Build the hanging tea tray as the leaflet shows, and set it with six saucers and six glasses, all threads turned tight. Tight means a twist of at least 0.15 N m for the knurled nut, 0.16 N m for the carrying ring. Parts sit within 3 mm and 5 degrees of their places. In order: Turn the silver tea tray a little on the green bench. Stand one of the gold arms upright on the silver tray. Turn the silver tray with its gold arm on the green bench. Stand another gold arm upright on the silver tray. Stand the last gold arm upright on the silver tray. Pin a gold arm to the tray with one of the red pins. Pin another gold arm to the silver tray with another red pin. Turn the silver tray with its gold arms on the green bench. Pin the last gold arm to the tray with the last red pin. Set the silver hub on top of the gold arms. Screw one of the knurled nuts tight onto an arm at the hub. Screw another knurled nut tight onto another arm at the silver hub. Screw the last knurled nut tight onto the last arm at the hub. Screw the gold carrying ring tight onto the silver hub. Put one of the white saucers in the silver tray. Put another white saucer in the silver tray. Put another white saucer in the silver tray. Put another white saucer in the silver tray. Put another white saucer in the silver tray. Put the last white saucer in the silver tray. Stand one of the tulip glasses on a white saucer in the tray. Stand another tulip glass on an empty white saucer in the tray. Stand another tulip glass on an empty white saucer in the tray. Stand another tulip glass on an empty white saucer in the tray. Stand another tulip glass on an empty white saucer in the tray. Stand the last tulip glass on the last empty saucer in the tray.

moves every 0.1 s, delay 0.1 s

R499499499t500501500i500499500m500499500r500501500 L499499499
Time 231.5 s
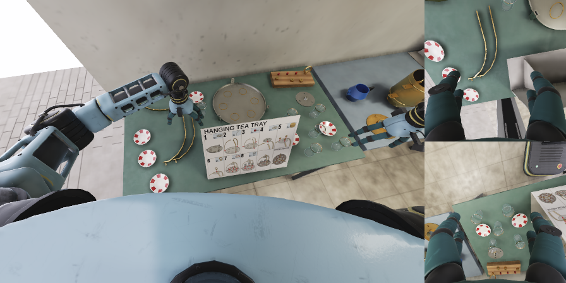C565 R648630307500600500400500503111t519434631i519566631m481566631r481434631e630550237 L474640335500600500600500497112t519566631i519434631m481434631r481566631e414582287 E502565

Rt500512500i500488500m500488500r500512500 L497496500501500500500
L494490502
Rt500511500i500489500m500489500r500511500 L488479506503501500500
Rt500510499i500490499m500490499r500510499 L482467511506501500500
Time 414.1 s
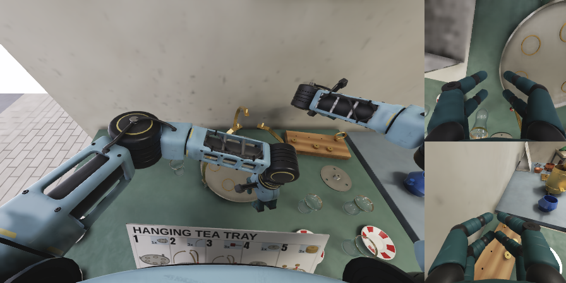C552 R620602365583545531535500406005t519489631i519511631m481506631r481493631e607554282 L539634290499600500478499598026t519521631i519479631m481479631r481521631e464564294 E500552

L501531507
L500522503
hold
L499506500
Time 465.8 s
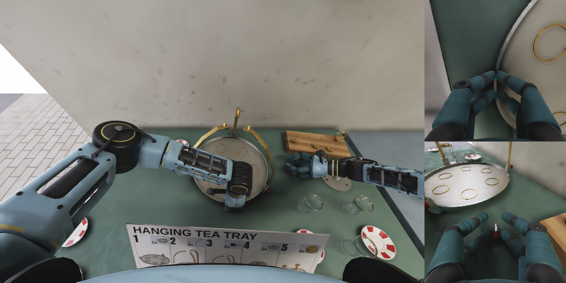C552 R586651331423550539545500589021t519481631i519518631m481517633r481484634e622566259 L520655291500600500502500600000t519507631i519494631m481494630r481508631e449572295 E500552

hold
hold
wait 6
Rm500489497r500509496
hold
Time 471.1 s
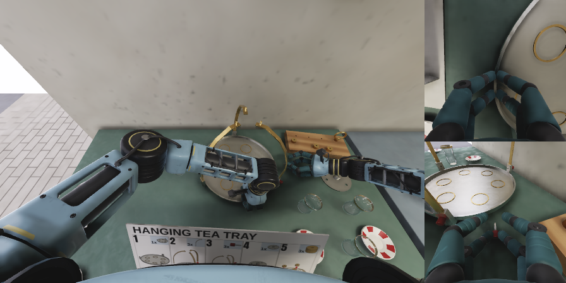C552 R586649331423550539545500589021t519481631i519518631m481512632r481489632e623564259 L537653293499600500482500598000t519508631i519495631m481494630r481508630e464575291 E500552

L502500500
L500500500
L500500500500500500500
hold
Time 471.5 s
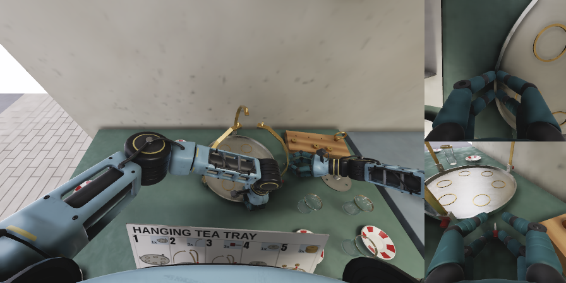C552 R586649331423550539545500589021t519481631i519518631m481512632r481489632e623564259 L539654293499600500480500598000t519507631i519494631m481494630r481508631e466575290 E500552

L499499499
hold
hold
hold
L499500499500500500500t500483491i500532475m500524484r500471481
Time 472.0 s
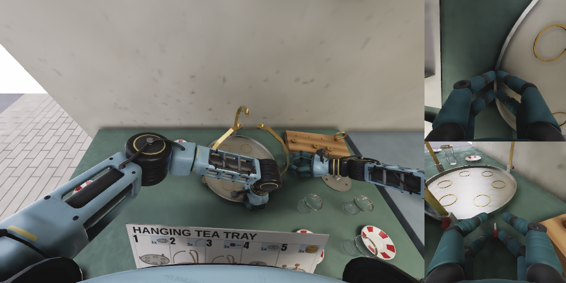C552 R586649331423550539545500589021t519481631i519518631m481512632r481489632e623564259 L539655293499600500480500598000t519508631i519495631m481494630r481508630e466576290 E500552

Lt500494498i500512494m500509496r500489495
Lt500501500i500499500m500499500r500501500
Lt500503500i500497500m500497500r500503500
Lt500505500i500495500m500495500r500505500
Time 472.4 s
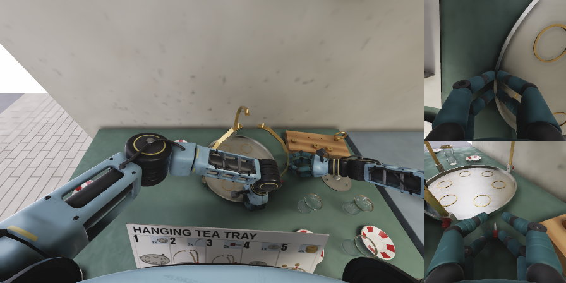C552 R586649331423550539545500589021t519481631i519518631m481512632r481489632e623564259 L539655293500600500480500598000t519509631i519493631m481493631r481509631e466576290 E500552

Lt500510500i500489500m500489500r500510500
Lt500508500i500490500
Lt500505500i500493500m500493500r500506500
hold
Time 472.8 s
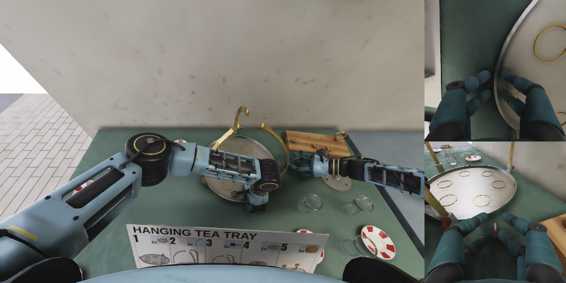C552 R586649331423550539545500589021t519481631i519518631m481512632r481489632e623564259 L539655293499600500480500598018t519518631i519483631m481483631r481518631e466576290 E500552

hold
Lr500499500
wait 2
R500495499 L499496499
R501491499 L499492499
R503484499 L499485499
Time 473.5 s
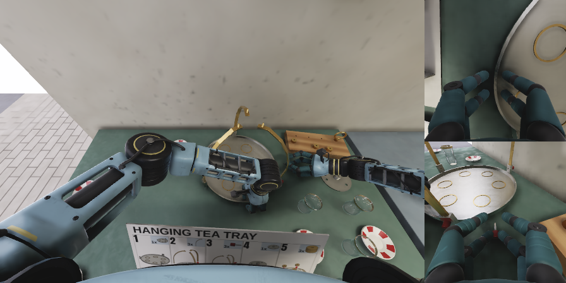C552 R586649331423550539545500589021t519481631i519518631m481512632r481489632e623564259 L539654293499600500480500598020t519518631i519482631m481482631r481518631e466576290 E500552

R504478499501498499500 L500478499
R506469502505494498500 L499471499
R507461505509489496500 L499466499500499500500e497482507
R507456508515481493500 L498462500501494500500
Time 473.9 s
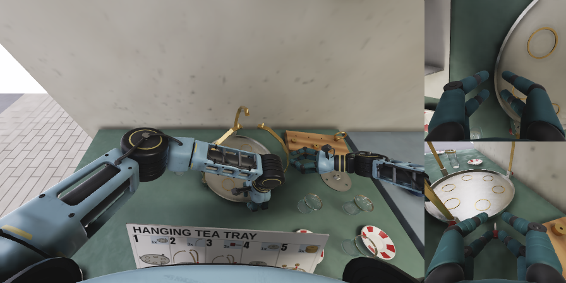C552 R587643331422550538543498590021t519481631i519518631m481512632r481490632e624561256 L539649293500600500480500598020t519518631i519482631m481482631r481518631e465573292 E500552

R506453511521475491500 L496458502503488500500
R504455512526469489500 L494454504505479501500
R503457512529465488500 L491451505508471501500
R500460510530463487500 L488448507510462501500
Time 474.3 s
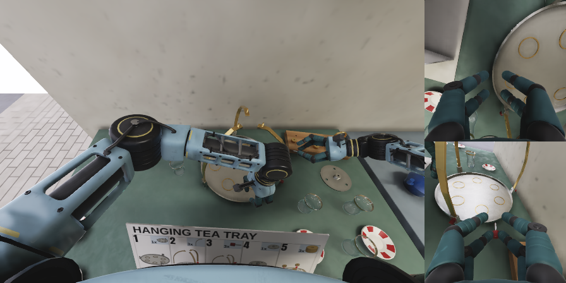C552 R589627335418550527514472595021t519481631i519518631m481512632r481490632e625558256 L538634294499600504465496594020t519518631i519482631m481482631r481518631e463566294 E500552

R499463509531463487500 L485446509511456500500
R497465508531463488500 L481445511512453499500e492472505
R497467507531463488500 L477444513512452498500e489471505
R496468506531462488500 L472444515513452496500e483470505
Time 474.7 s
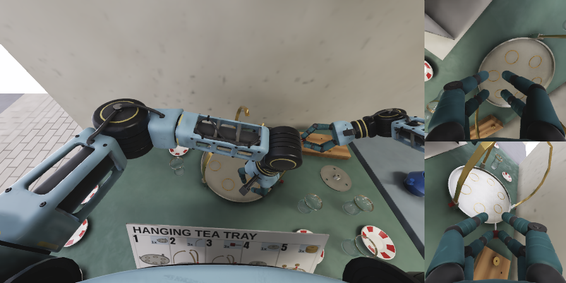C552 R590616338418555511471442576021t519481631i519518631m481512632r481490632e623555261 L533617298495599515426487566020t519518631i519482631m481482631r481518631e460558296 E500552

R495469506531462488500 L467445517513451494500
R495470505531462488500 L462445519513451493500e473468503
R494471505530462488500e490485517 L458446521513452491500e466463501
R494471504530461488500 L454447523513452490500e462454497
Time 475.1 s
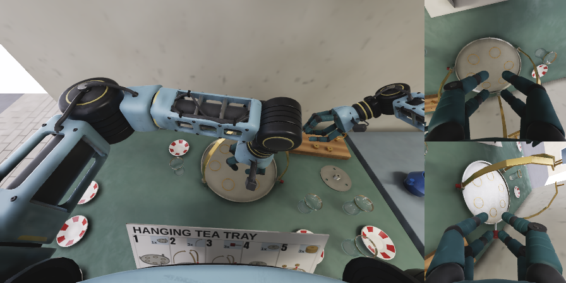C552 R589606340424565498439428533021t519481631i519518631m481512632r481490632e620552266 L523598304491596525402487517020t519518631i519482631m481482631r481518631e453549298 E500552

R493471504529461488500 L451449524514453488500e457454493
R493473503529461488500 L448451525513453486500
R493474502528461488500 L445454527513454485500e449467486
R493474502527460487500 L441456528513454483500e446472482
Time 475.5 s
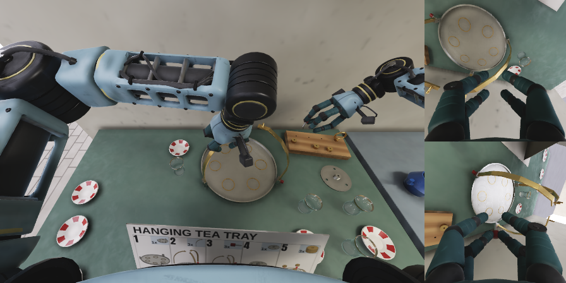C552 R588598341436576490427435479021t519481631i519518631m481512632r481490632e618546270 L507582312489593534407502465020t519518631i519482631m481482631r481518631e439535296 E500552

R492474502527460486500 L438459530513454482500e444478479
R492474502526460486500 L435462531513455480500e442489477
R491475501525460485500 L433466532513456479500e443497475
R492476501524460484500 L431469533513457478500
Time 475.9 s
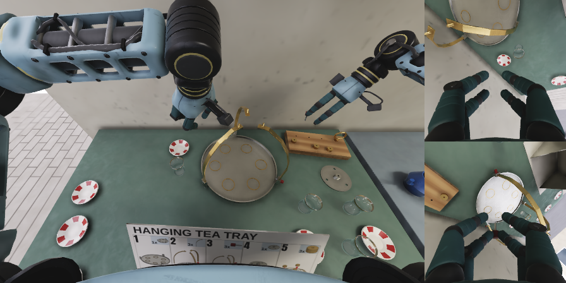C552 R586591342450586490436456437021t519481631i519518631m481512632r481490632e616542271 L490570321489590541433524430020t519518631i519482631m481482631r481518631e421528290 E500552

R491476501524459483500 L429473534513458476500
R491476501523459482500 L427476535512459475500
R491476500522459481500 L425480535512461475500
R491477499521460479500 L425484536511462474500
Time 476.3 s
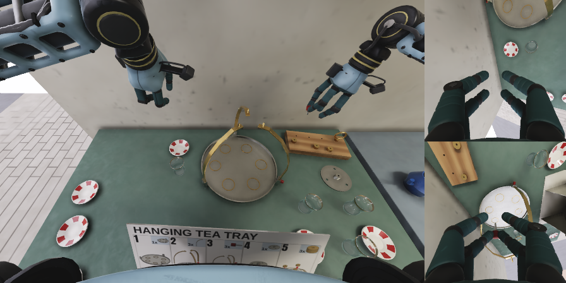C552 R584583343473596498474491404021t519481631i519518631m481512632r481490632e616537270 L466560333492586550487549414020t519518631i519482631m481482631r481518631e402530281 E500552

R491477499520460478500 L424487537511464474500
R491478499519461477500e500486493 L424491537511465473500
R491478499518461475500 L425495537510467473500
R490479499517462473500 L431499535509471475500
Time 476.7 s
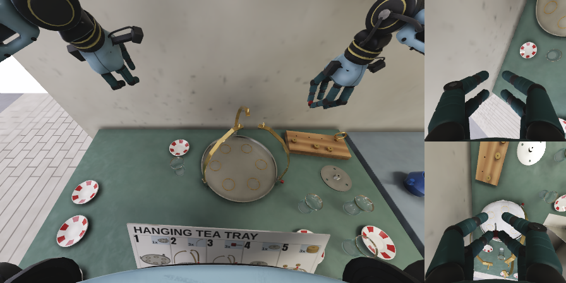C552 R582575343495599514519514403021t519481631i519518631m481512632r481490632e617534268 L442556346496582557537554424020t519518631i519482631m481482631r481518631e390537270 E500552

R490479498516463472500 L439503531508475478500
R490480498515464470500 L453504524507482483500
R491481498515466469500 L466504517505487488500
R491483497513469470500 L481503509
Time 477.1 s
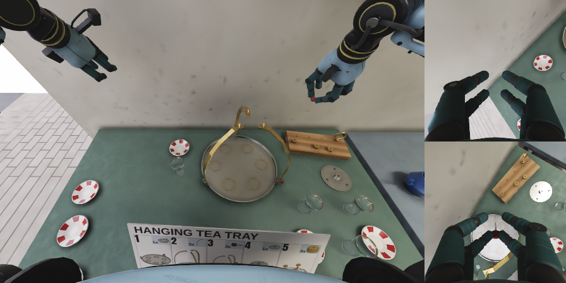C552 R579569344517592534562517423021t519481631i519518631m481512632r481490632e617530265 L423557355499578563567547443020t519518631i519482631m481482631r481518631e384542262 E500552

R492485497512473472500
R494489497509480478500
R496493498506486484500
R498496499503492491500
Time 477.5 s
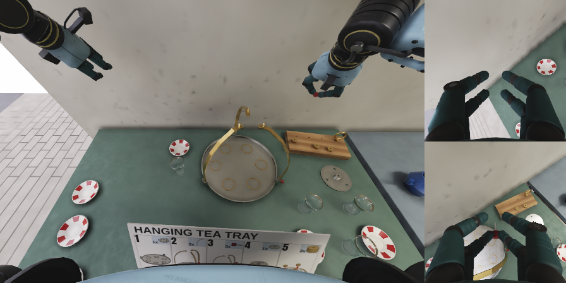C552 R577564344529581551583505445021t519481631i519518631m481512632r481490632e618529264 L420557357500577564571545446020t519518631i519482631m481482631r481518631e383543261 E500552

R499498499
hold
hold
hold
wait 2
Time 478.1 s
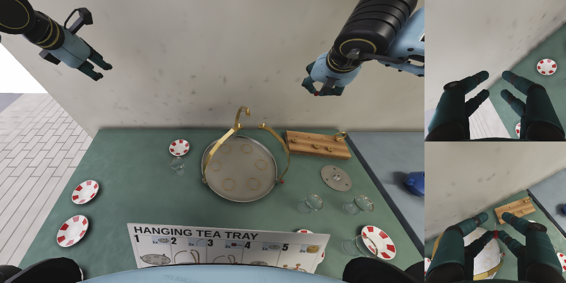C552 R577563344532577555587500451021t519481631i519518631m481512632r481490632e618529264 L420557357499577564571545446020t519518631i519482631m481482631r481518631e383543261 E500552

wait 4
R501500499
L501499498
hold
R501500499
hold
hold
B500502504
B498509516
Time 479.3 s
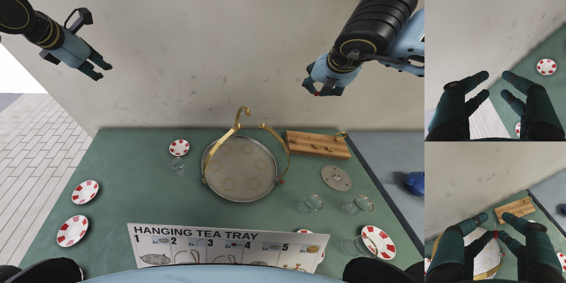C552 R577564344532577555587500451021t519481631i519518631m481512632r481490632e618529264 L420557357499577564571545446020t519518631i519482631m481482631r481518631e383543261 E500552

B496518534
B495526550
L493501498 B493532561
B492535567
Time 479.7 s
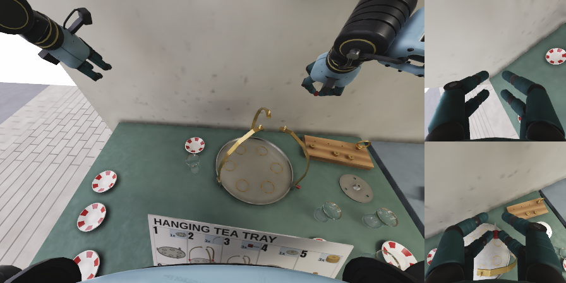C552 R576564344531577555587500451021t519481631i519518631m481512632r481490632e619529261 L419557357499577564571546446020t519518631i519482631m481482631r481518631e384543264 E500552

B492535568
B493532563
B494527552
B496520538
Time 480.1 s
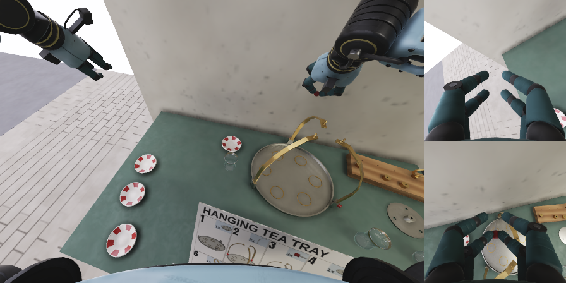C552 R577563344532577555587499451021t519481631i519518631m481512632r481490632e619529263 L420557357500577564571545446020t519518631i519482631m481482631r481518631e384543261 E500552

B498511521
hold
hold
hold
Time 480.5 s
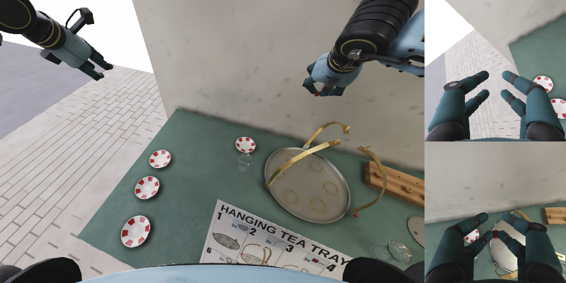C552 R578563344532577555587499451021t519481631i519518631m481512632r481490632e619529264 L421557357500577564571545446020t519518631i519482631m481482631r481518631e384543261 E500552

hold
hold
R493503496
R488509494500501500500
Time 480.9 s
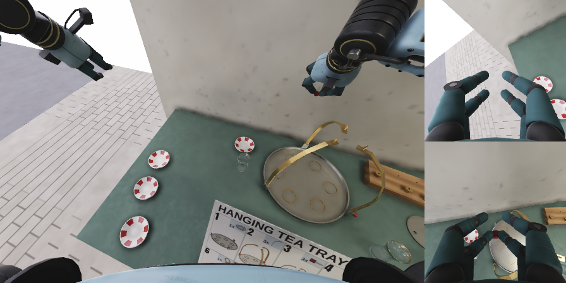C552 R577564344532577555587500451021t519481631i519518631m481512632r481490632e618529264 L420557357499577564571545446020t519518631i519482631m481482631r481518631e383543261 E500552

R477518490499502500500
R466525487497504501500
R453533482496506501500
R444539479495508501500
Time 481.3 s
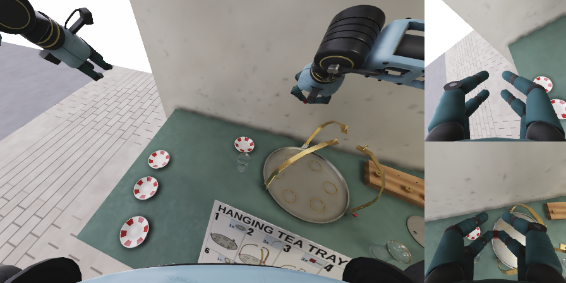C552 R569570341533578553586499448021t519481631i519518631m481512632r481490632e615528267 L420557357499577564571546446020t519518631i519482631m481482631r481518631e383543261 E500552

R439543477494511500500e452491545
R438545476494513499500
R439547475494516498500
R441550473494518497500
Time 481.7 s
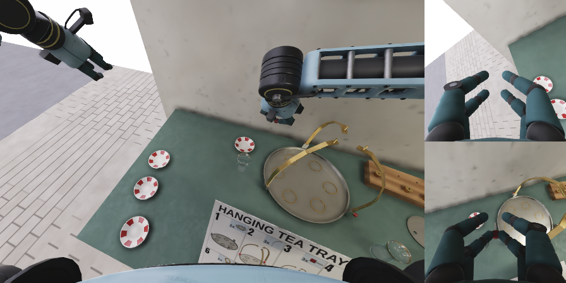C552 R550584333540581544578495438021t519481631i519518631m481512632r481490632e601525281 L420557357499577564571545446020t519518631i519482631m481482631r481518631e383543261 E500552

R446553472495521495500
R452556470496523493500e422522532
R462560467500525490500e421525524
R474562465504526487500e425531516
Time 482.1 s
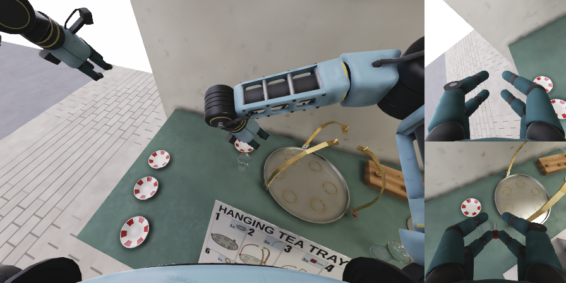C552 R533601324554579528561486422021t519481631i519518631m481512632r481490632e577530294 L420557357499577564571545446020t519518631i519482631m481482631r481518631e383543261 E500552

R491564464509525484500
R507564464514523483500
R522561466517519483500
R533556470519515485500
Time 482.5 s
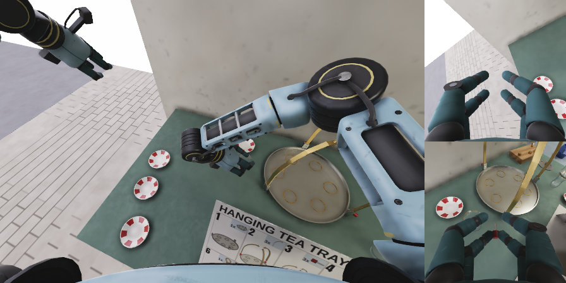C552 R531622313574565517533486407021t519481631i519518631m481512632r481490632e556541299 L420557357499577564571545446020t519518631i519482631m481482631r481518631e384543261 E500552

R536550476517510488500
R535544483514507492500
R528537490509504495500
R520531495e505524499
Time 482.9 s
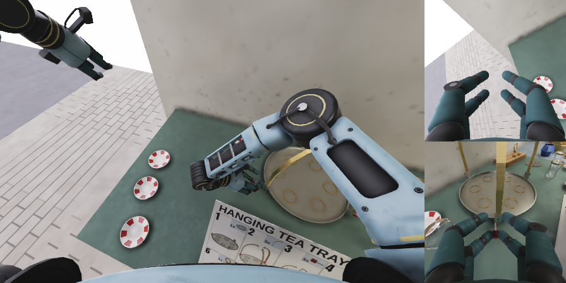C552 R541636306583552518522499402021t519481631i519518631m481512632r481490632e550554299 L420557357499577564571545446020t519518631i519482631m481482631r481518631e384543261 E500552

R513523498e506519499
R508516499
R505509500
hold
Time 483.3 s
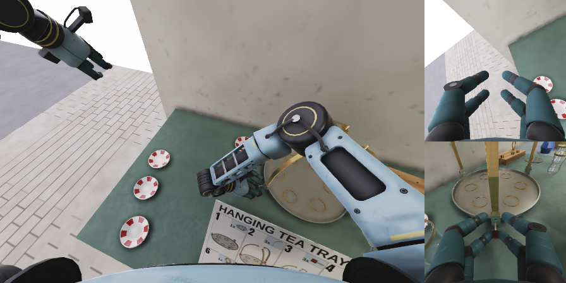C552 R546645305585549519520503402021t519481631i519518631m481512632r481490632e551561298 L420557357499577564571545446020t519518631i519482631m481482631r481518631e383543261 E500552

hold
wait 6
R502500499
R503500499
R505500500
